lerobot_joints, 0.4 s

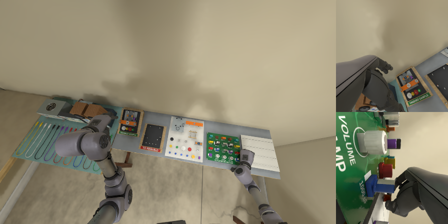R joints -26 30 55 -100 -36 103, 242 -616 35, 6 -82 -58, 98 -6 20, 4, tips 15 33 124, 22 60 125, 5 45 62, -12 43 56, -28 40 50. L joints 8 -1 139 2 -106 -9, 428 265 374, 7 6 -100, -99 15 -5, 96, tips 15 12 123, 26 -105 124, 5 -106 125, -16 -106 122, -40 -102 103. Torso joints 738. Base. Head -6 64. Camera 221 -6 930, 43 -4 -90, -10 -100 0
{"right_j1.pos": -25.7, "right_j2.pos": 29.9, "right_j3.pos": 55.4, "right_j4.pos": -100.4, "right_j5.pos": -36.3, "right_j6.pos": 103.2, "right_grip.pos": 5, "right_thumb_x.pos": 14.7, "right_thumb_y.pos": 32.9, "right_thumb_z.pos": 123.8, "right_index_x.pos": 21.6, "right_index_y.pos": 59.9, "right_index_z.pos": 125.4, "right_middle_x.pos": 5.0, "right_middle_y.pos": 44.8, "right_middle_z.pos": 62.2, "right_ring_x.pos": -11.7, "right_ring_y.pos": 42.6, "right_ring_z.pos": 55.9, "right_little_x.pos": -27.8, "right_little_y.pos": 40.4, "right_little_z.pos": 50.3, "left_j1.pos": 7.9, "left_j2.pos": -0.9, "left_j3.pos": 138.8, "left_j4.pos": 1.7, "left_j5.pos": -106.4, "left_j6.pos": -9.2, "left_grip.pos": 100, "left_thumb_x.pos": 15.0, "left_thumb_y.pos": 12.2, "left_thumb_z.pos": 123.0, "left_index_x.pos": 25.9, "left_index_y.pos": -105.4, "left_index_z.pos": 124.4, "left_middle_x.pos": 5.0, "left_middle_y.pos": -106.2, "left_middle_z.pos": 125.3, "left_ring_x.pos": -16.1, "left_ring_y.pos": -106.3, "left_ring_z.pos": 121.7, "left_little_x.pos": -39.7, "left_little_y.pos": -101.9, "left_little_z.pos": 103.2, "t1.pos": 738.0, "forward.pos": 0.0, "left.pos": 0.0, "turn_left.pos": 0.0, "pan.pos": -5.7, "tilt.pos": 64.3}

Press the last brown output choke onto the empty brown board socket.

{"right_j1.pos": -25.1, "right_j2.pos": 29.8, "right_j3.pos": 54.3, "right_j4.pos": -101.5, "right_j5.pos": -36.3, "right_j6.pos": 104.2, "right_grip.pos": 0, "right_thumb_x.pos": 17.4, "right_thumb_y.pos": 42.8, "right_thumb_z.pos": 120.8, "right_index_x.pos": 20.6, "right_index_y.pos": 49.8, "right_index_z.pos": 122.0, "right_middle_x.pos": 5.0, "right_middle_y.pos": 44.9, "right_middle_z.pos": 62.1, "right_ring_x.pos": -11.5, "right_ring_y.pos": 41.9, "right_ring_z.pos": 56.5, "right_little_x.pos": -27.6, "right_little_y.pos": 40.5, "right_little_z.pos": 50.2, "left_j1.pos": 7.9, "left_j2.pos": -1.0, "left_j3.pos": 138.8, "left_j4.pos": 1.7, "left_j5.pos": -106.4, "left_j6.pos": -9.2, "left_grip.pos": 100, "left_thumb_x.pos": 15.0, "left_thumb_y.pos": 11.9, "left_thumb_z.pos": 123.1, "left_index_x.pos": 25.9, "left_index_y.pos": -105.4, "left_index_z.pos": 124.4, "left_middle_x.pos": 5.0, "left_middle_y.pos": -106.2, "left_middle_z.pos": 125.3, "left_ring_x.pos": -16.1, "left_ring_y.pos": -106.3, "left_ring_z.pos": 121.7, "left_little_x.pos": -39.5, "left_little_y.pos": -102.2, "left_little_z.pos": 103.5, "t1.pos": 738.0, "forward.pos": 0.0, "left.pos": -0.2, "turn_left.pos": 0.0, "pan.pos": -5.7, "tilt.pos": 64.3}
